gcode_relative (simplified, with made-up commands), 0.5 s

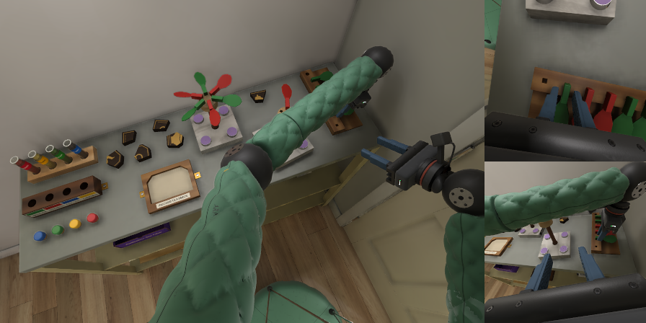R 571 -140 1102, 72 51 -47, 58 -81 0, 47. L 815 -143 913, -8 26 -96, 96 30 0, 25. Base. Camera 280 160 1696, 41 4 -91, -2 -100 -5

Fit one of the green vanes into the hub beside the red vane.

T2 G91 G1 X0.5 Y0.0 Z-9.1
